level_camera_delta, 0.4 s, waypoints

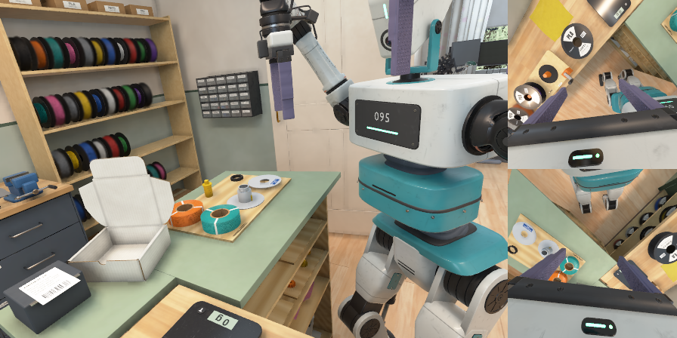R 59 106 705, 0 100 0, 6 0 -100, 128. L 218 23 344, 0 100 0, -34 0 94, 128. Base. Camera 1330, -4 33 94, 99 12 0

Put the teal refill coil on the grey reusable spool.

R410605545501543500500 L500500500 B500500500
